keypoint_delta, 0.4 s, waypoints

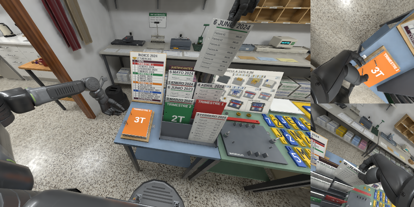R 298 66 500, -11 99 -4, 22 7 97, 0, tips 15 39 124, 24 53 125, 6 53 125, -10 43 56, -22 42 51. L -214 490 421, 83 53 -16, 52 -85 -9, 34, tips 15 -23 124, 24 -71 126, 6 -71 125, -10 -41 65, -21 -40 59. Base. Head 8 45. Camera 599, 0 71 70, 100 0 0

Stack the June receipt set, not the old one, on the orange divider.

R407585476452477453455487450t502520492i498492497m499491495r500500500l501499501 L525430510494472454525466488t500500500i500501500m500500500r500500501l500500500 B500500500
